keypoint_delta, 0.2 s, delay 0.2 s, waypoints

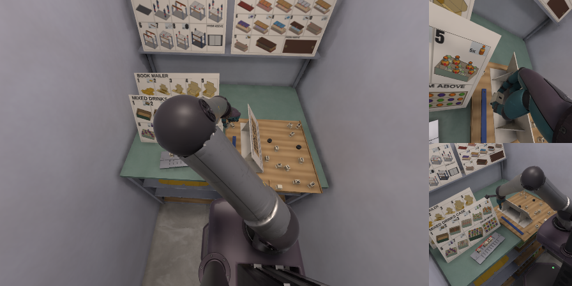R 69 627 520, 1 100 -6, 57 4 82, 9, tips 15 30 124, 15 63 125, 7 45 62, -10 42 56, -22 42 51. Base. Head 3 57. Camera 842, 0 84 54, 100 0 0

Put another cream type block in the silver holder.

R430530486506500502490501490t501516495i502484495m500500500r500499501l500500500 B500500500
